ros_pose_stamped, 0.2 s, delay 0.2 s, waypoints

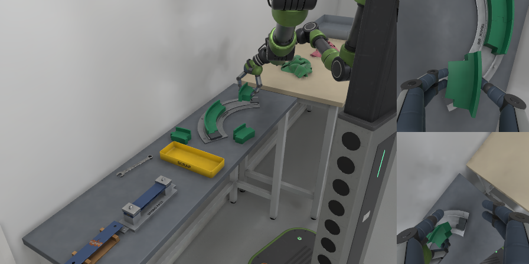R 579 -328 203, 59 13 -80, -35 -85 -40, 70, tips 0 -44 146, 12 43 146, -12 43 146. L 560 -139 98, 6 27 -96, 91 38 17, 48, tips 0 32 145, 12 -33 147, -12 -34 147. Base. Camera -567 1112 880, 66 -55 -52, -65 -76 -3
right_pose: {position: {x: 0.5794, y: -0.3276, z: 0.2025}, orientation: {x: -0.919, y: 0.233, z: -0.283, w: 0.144}}
right_gripper: {position: 0.0701}
right_thumb: {thumb_x: 0.0000, thumb_y: -0.0442, thumb_z: 0.1455}
right_index: {index_x: 0.0115, index_y: 0.0430, index_z: 0.1465}
right_middle: {middle_x: -0.0115, middle_y: 0.0430, middle_z: 0.1465}
left_pose: {position: {x: 0.5605, y: -0.1393, z: 0.0979}, orientation: {x: -0.542, y: -0.829, z: -0.130, w: 0.047}}
left_gripper: {position: 0.0485}
left_thumb: {thumb_x: 0.0000, thumb_y: 0.0322, thumb_z: 0.1448}
left_index: {index_x: 0.0115, index_y: -0.0328, index_z: 0.1466}
left_middle: {middle_x: -0.0115, middle_y: -0.0339, middle_z: 0.1466}
base: {forward: 0.0000, left: 0.0000, turn_left: 0.000}

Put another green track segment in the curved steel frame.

right_pose: {position: {x: 0.5799, y: -0.3265, z: 0.2027}, orientation: {x: -0.919, y: 0.233, z: -0.284, w: 0.144}}
right_gripper: {position: 0.0703}
right_thumb: {thumb_x: 0.0000, thumb_y: -0.0444, thumb_z: 0.1455}
right_index: {index_x: 0.0115, index_y: 0.0426, index_z: 0.1468}
right_middle: {middle_x: -0.0115, middle_y: 0.0426, middle_z: 0.1468}
left_pose: {position: {x: 0.5813, y: -0.1491, z: 0.0906}, orientation: {x: -0.720, y: -0.674, z: -0.164, w: 0.021}}
left_gripper: {position: 0.0339}
left_thumb: {thumb_x: 0.0000, thumb_y: 0.0085, thumb_z: 0.1374}
left_index: {index_x: 0.0115, index_y: -0.0133, index_z: 0.1418}
left_middle: {middle_x: -0.0115, middle_y: -0.0128, middle_z: 0.1418}
base: {forward: -0.0007, left: 0.0003, turn_left: 0.000}
